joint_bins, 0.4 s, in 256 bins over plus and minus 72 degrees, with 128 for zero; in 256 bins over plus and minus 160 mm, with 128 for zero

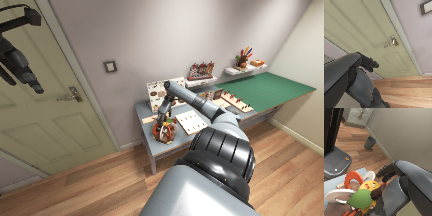R joints -8 64 15 90 101 -97 -90, 389 -509 173, 0 0 -100, 8 100 0, 87, tips 18 -4 123, 28 99 125, 6 98 125, -13 41 63. L joints 113 35 -68 66 -100 90 -125, 588 -79 572, 0 0 -100, -100 0 0, 96, tips 17 13 122, 29 -106 123, 6 -107 125, -18 -107 121. Torso joints 743. Camera 100 -69 726, 44 -62 -65, -81 -59 0

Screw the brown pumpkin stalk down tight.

127 131 133 131 131 125 132 252 128 127 128 128 129 128 128 129 128 128 128 130 128 128 128 128 128 128 128 255 128 128 128 128 128 128 128 128 128 128 128 128 128
